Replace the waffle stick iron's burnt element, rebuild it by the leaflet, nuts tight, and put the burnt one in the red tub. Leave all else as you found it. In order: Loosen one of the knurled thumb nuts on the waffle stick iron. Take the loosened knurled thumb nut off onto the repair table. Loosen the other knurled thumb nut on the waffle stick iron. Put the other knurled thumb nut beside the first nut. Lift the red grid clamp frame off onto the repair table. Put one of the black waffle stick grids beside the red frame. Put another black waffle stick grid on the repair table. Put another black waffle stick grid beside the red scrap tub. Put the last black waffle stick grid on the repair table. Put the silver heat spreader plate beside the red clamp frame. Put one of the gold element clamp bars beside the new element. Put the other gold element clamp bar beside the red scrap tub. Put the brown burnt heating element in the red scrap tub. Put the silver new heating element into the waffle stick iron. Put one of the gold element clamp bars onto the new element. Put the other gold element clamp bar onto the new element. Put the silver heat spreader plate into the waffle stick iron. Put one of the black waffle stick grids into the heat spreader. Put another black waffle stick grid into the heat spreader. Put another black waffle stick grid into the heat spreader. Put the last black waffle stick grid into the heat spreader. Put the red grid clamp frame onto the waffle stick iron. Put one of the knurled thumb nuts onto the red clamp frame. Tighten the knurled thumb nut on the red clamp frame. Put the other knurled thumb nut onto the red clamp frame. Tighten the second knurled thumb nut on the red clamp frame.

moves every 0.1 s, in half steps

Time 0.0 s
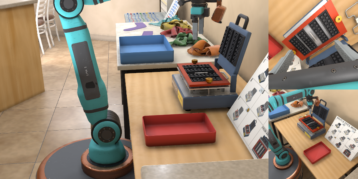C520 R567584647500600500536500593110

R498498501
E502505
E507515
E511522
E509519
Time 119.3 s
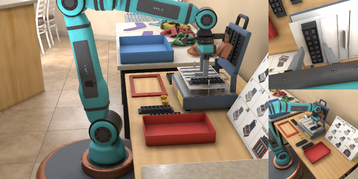C520 R569619619500600500494500600049

hold
hold
R498514500
R498528500
R498538500
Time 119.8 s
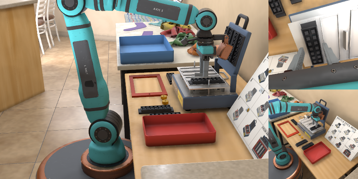C520 R569621619500600500494500600049

R500538500
R498534500
R498528500
hold
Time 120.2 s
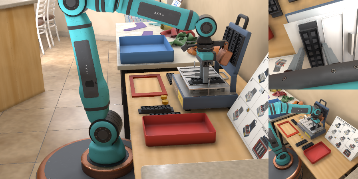C520 R570627619500600500494500600049

hold
hold
R498500502500500500460
R498498502500500500460
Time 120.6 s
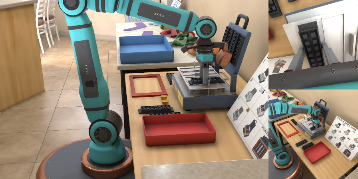C520 R569628619500600500494500600047

R498498500500500500460
R498498500500500498490
R500498500500500498490
R500498500500500500490
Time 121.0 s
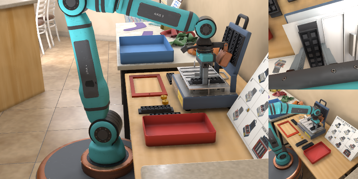C520 R569628619500600500494500600042

hold
hold
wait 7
R496482500
R496464498
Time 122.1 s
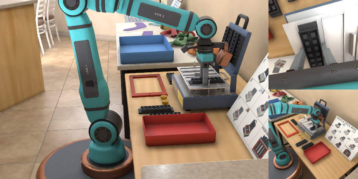C520 R570628619500600500494500600042

R497440488
R496426470
R492428431
R488440397
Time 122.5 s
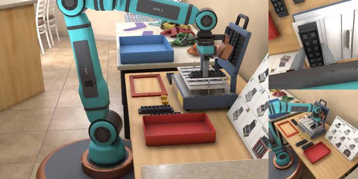C520 R569618615500600500494500600042

R486464371
R487484359
R487504355
R487516353498500500500
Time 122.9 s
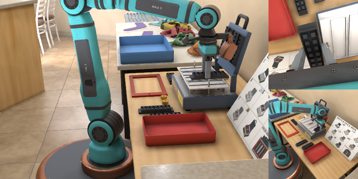C520 R567614593500600501494499600042

R485526355
R485534357
R485540359
R486544361
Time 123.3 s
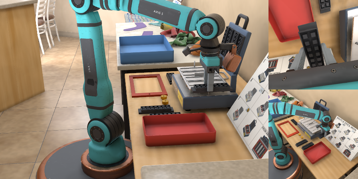C520 R565619569500600501494499600042

R486550361
R486554363
R486558365
R486562367
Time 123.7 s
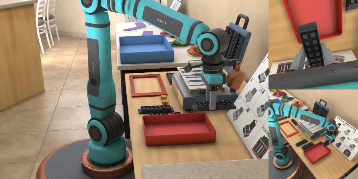C520 R563628547500600501494499600042

R488566371
R488570373
R489576377
R489578387
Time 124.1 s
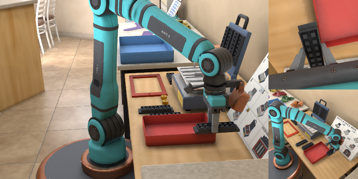C520 R562639525500600501494499600042

R491576415
R493566447
R497552476
R498536492
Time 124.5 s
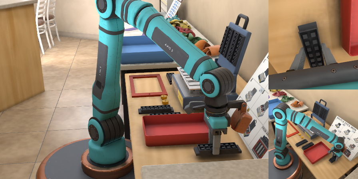C520 R560651514500600500494500600042

R500522500
R500508502
hold
hold
hold
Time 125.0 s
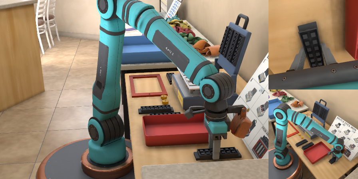C520 R560654513500600500494500600042

R500498502500500500510
R498498502500500500507
hold
R498498502
hold
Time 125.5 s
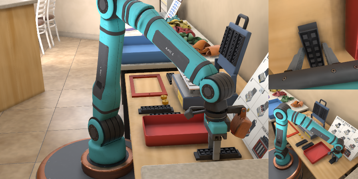C520 R560654513500600500494500600049

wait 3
R500496504
hold
hold
R500484502
R500466504
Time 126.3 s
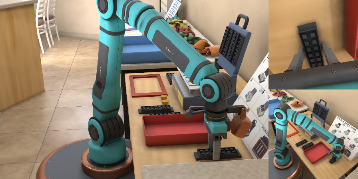C520 R560654514500600500494500600049

R501436510
R501414522500500500469
R501402548
R503400576
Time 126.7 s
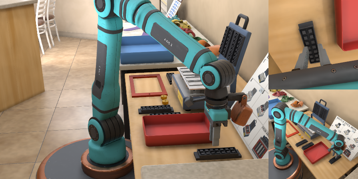C520 R561642516500600500494500600018

R506410605
R507424621
R506442631
R506452635
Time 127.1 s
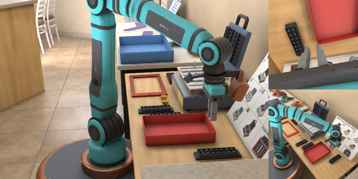C520 R562629534500600500494500600018

R507462639
R507468641
R507474643
R507478643
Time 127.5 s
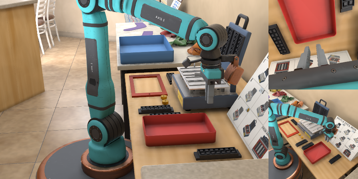C520 R563623557500600499494501600018

R507480643
R507484643
R507486643
R505488645
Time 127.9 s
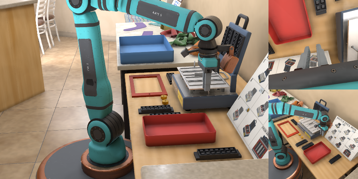C520 R565621580500600499494501600018

R507490645
R507490645502500498500
R507492643
R507494643
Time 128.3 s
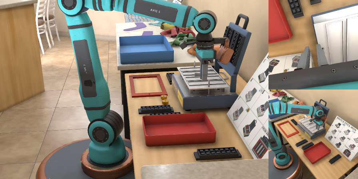C520 R566619604500600499494501600018

R507494643
R507496645
R507496643
R508496637
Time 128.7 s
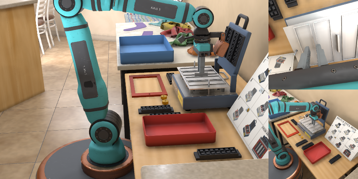C520 R567618627500600499494501600018

R505496613
R505498582
R501500548
R500500524
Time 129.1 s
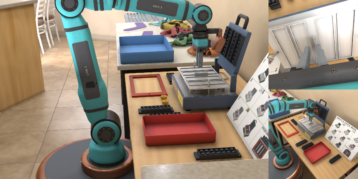C520 R568618643500600499494501600018

hold
hold
hold
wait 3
R498498498
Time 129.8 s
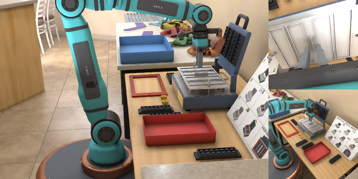C520 R568618644500600500494500600018

hold
hold
hold
R498514500
R498530498
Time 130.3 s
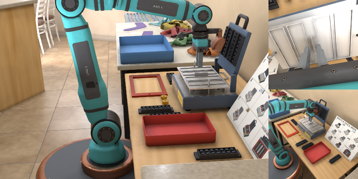C520 R568619644500600500494500600018

R498544498
R498544500
R498538500
R498528500
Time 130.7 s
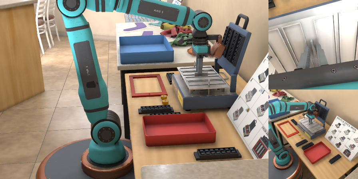C520 R569626644500600500494500600018

R498518500
hold
hold
R498498500500500500482
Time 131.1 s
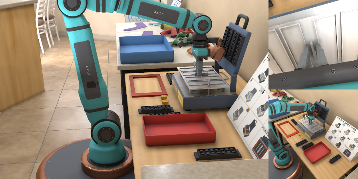C520 R568628644500600500494500600018

hold
hold
hold
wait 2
R498484500
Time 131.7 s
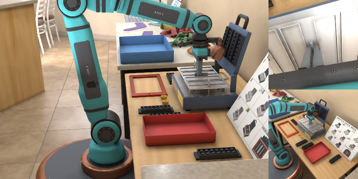C520 R568628644500600500494500600006

R498470500
R498452500
R498444500
R498436500
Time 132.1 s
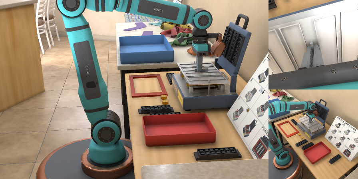C520 R568622644500600500494500600006

R496436504
R477438515
R456442531
R427460554
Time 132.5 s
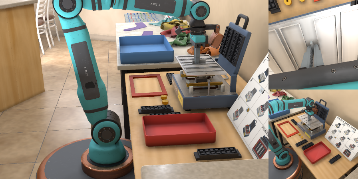C520 R564613647500600500494500600006

R406480568
R393502578
R389514581
R389524581
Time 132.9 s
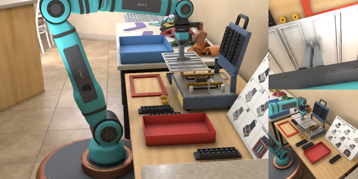C520 R548614659500600499494501600006

R389530581
R391536580
R391542578
R393550578
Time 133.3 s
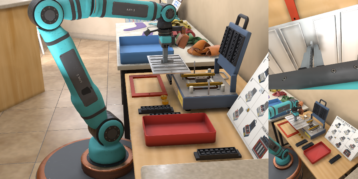C520 R530621672500600499494501600006

R395556576
R402564572
R408572569
R420586559
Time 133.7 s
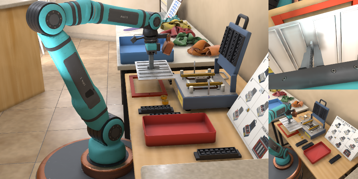C520 R514632684500600500494500600006

R435596548
R458590530
R477574517
R492552505
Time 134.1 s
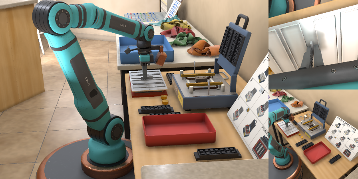C520 R507647689500600500494500600006

R498534502
R498518500
hold
hold
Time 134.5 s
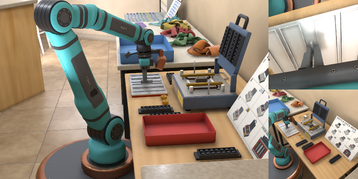C520 R507651689500600500494500600006

hold
R500500500500500500512
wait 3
R498500502
hold
hold
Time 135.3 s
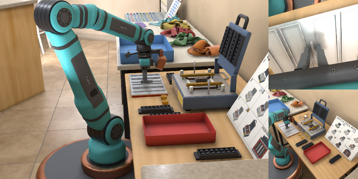C520 R507651689500600500494500600018

R500484500
R506466496500500500510
R527442486
R554426473
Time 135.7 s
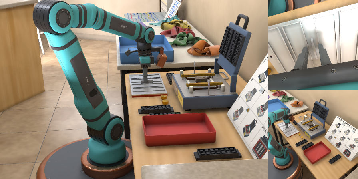C520 R508648689500600500494500600028

R579424461
R595430452
R606440446
R612448443
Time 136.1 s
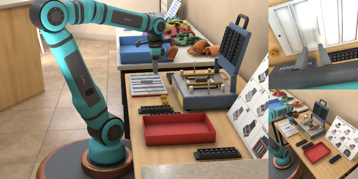C520 R523635681500600501494499600028

R616454441
R616458439
R618462439
R618466439
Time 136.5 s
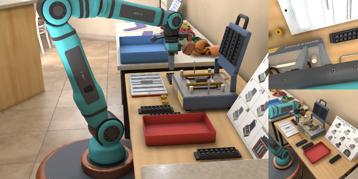C520 R542628672499600501494499600028

R618472439
R612480441
R589492451
R564502466
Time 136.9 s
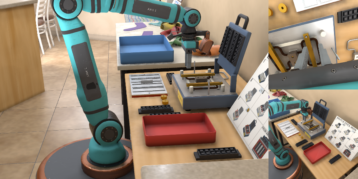C520 R560624662499600501494499600028

R535506482
hold
hold
hold
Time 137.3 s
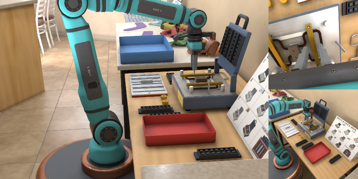C520 R565625660500600500494500600028

hold
R498512500
R500528500
R500538500
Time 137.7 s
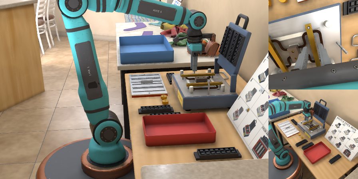C520 R565628660500600500494500600028

R498538500
R498532500
R496526500
R498516500
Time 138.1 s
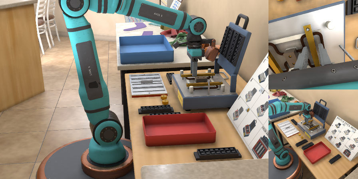C520 R565634660500600500494500600028

hold
hold
R498498500500500500472
hold
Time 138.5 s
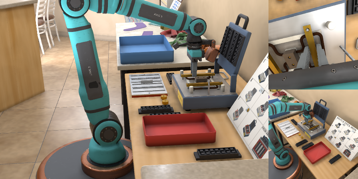C520 R565634660500600500494500600015

hold
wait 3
R498484498
R498468500
R498450500500494500500
